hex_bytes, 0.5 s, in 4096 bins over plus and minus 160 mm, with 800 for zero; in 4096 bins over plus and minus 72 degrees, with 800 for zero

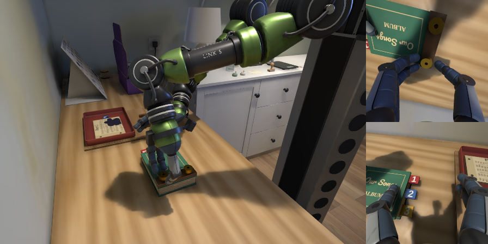R -101 371 585, -68 56 -47, -61 -9 78, 120, tips 0 -69 145, 12 68 147, -12 68 147. L -40 360 406, -4 100 6, 55 8 -83, 29, tips 0 24 146, 12 -23 146, -12 -23 146. Base. Camera 423, 1 47 88, 100 -2 0

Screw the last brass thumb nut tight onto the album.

8008008008008008002B580080080080080080080080080081C7F280380378D169C3F800800800800800800800800800800800800
